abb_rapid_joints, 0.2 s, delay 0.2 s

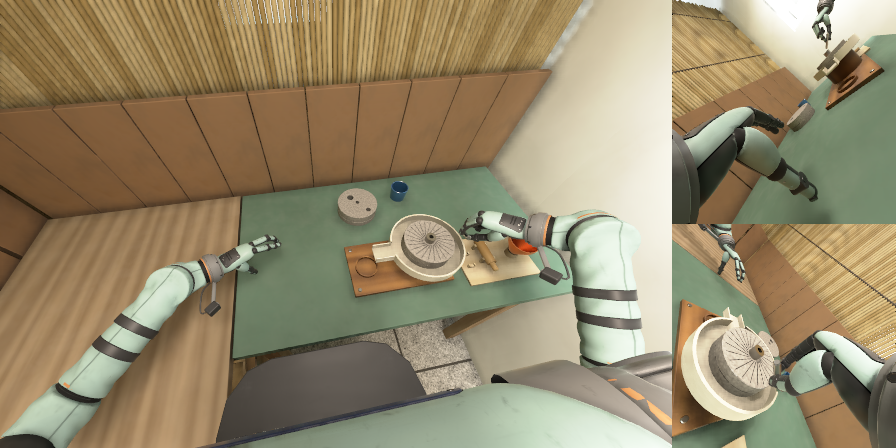R joints -11 32 32 122 110 -92 -21, 344 -369 160, 32 19 -93, 66 66 36, 0, tips 13 30 104, 14 48 105, 5 38 55. L joints 9 39 -28 105 99 -37 -48, 417 109 63, 29 -50 -82, -41 71 -58, 81, tips 13 10 103, 18 -89 104, 3 -89 105. Torso joints 313. Base. Camera 97 -14 613, 58 -11 -81, -17 -98 1
T_ROB_R: MoveAbsJ [-10.9,32.4,32.0,122.0,110.2,-92.2,-21.2], vmax, fine, tool0;
T_ROB_R: g_MoveTo 0.3;
T_ROB_R: Set_thumb [12.8,30.1,104.3];
T_ROB_R: Set_index [13.8,48.3,105.2];
T_ROB_R: Set_middle [5.4,37.7,54.7];
T_ROB_L: MoveAbsJ [9.4,38.7,-27.5,105.4,99.1,-36.6,-47.5], vmax, fine, tool0;
T_ROB_L: g_MoveTo 80.6;
T_ROB_L: Set_thumb [12.7,10.3,103.3];
T_ROB_L: Set_index [17.8,-89.0,104.3];
T_ROB_L: Set_middle [3.4,-89.5,105.3];
Set_torso [312.6];
Set_base [0.0,0.0,0.0];

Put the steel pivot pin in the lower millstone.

T_ROB_R: MoveAbsJ [-10.3,33.3,29.5,124.2,105.4,-88.5,-1.4], vmax, fine, tool0;
T_ROB_R: g_MoveTo 0.0;
T_ROB_R: Set_thumb [14.8,42.5,100.4];
T_ROB_R: Set_index [15.7,36.3,100.5];
T_ROB_R: Set_middle [5.4,37.7,53.7];
T_ROB_L: MoveAbsJ [9.4,38.7,-27.5,105.4,99.1,-36.6,-47.6], vmax, fine, tool0;
T_ROB_L: Set_thumb [12.7,10.2,103.3];
Set_base [0.0,0.1,0.0];
